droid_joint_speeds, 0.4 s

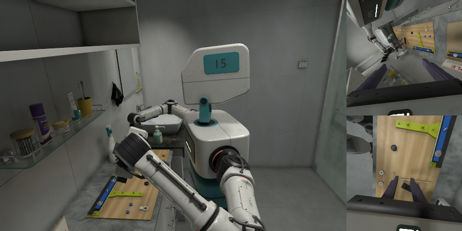R joints 93 74 -90 116 -88 92 -33, 393 -344 111, 1 0 -100, 97 -25 1, 42. L joints 107 76 -70 110 144 -72 28, 382 168 425, 16 -86 -48, 38 51 -77, 128. Torso joints 377. Base. Camera 296 804 765, -11 -94 -33, -99 13 -7

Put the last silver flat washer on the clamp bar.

[-0.06, 0.72, 0.05, 0.21, -0.03, 0.01, -0.51, 0.67, 0.00, 0.00, 0.00, 0.00, 0.00, 0.00, 0.00, 0.00, 0.000, 0.000, 0.000, 0.000]
